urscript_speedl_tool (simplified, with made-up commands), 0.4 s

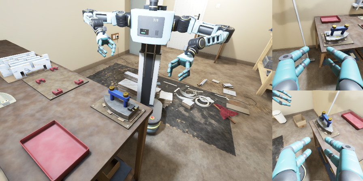R -154 281 808, 42 61 -67, -85 0 -53, 35, tips 19 -26 131, 19 26 131, -19 26 131, -19 -26 131. L 218 311 612, -56 57 -60, -73 0 68, 44, tips 19 30 131, 19 -30 131, -19 -30 131, -19 30 131. Base. Camera 491, 3 57 82, 100 -5 0

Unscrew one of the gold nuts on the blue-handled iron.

right: speedl(in_tool([0.000, 0.000, 0.000, 0.00, 0.00, 0.00]), a=5)
right: rq_move(173)
right: set_thumb([0.000, 0.000, 0.000])
right: set_index([0.000, 0.000, 0.000])
right: set_middle([0.000, 0.000, 0.000])
right: set_ring([0.000, 0.000, 0.000])
left: speedl(in_tool([0.000, 0.001, 0.000, 0.00, 0.00, 0.00]), a=5)
left: rq_move(155)
left: set_thumb([0.000, 0.000, 0.000])
left: set_index([0.000, 0.000, 0.000])
left: set_middle([0.000, 0.000, 0.000])
left: set_ring([0.000, 0.000, 0.000])
set_base([0.056, 0.094, -0.153])
